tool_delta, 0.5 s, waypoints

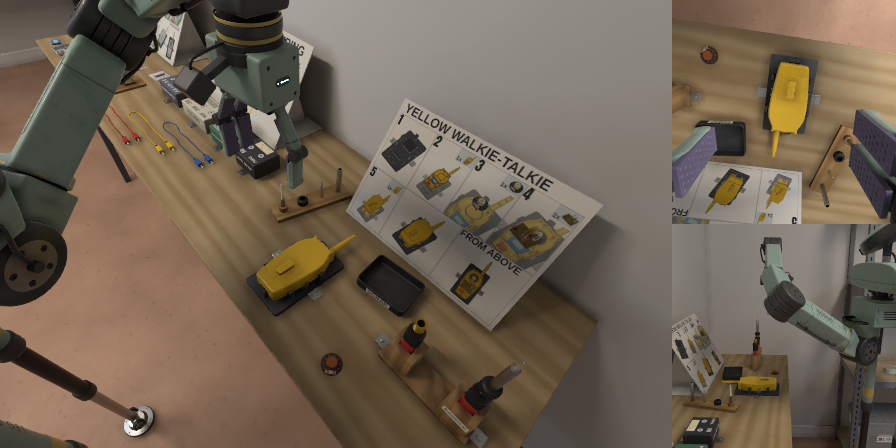R -75 281 355, 0 100 0, -76 0 65, 95. Base. Camera 1407, 5 75 66, 100 -6 0

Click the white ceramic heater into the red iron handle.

R440560578500500500437
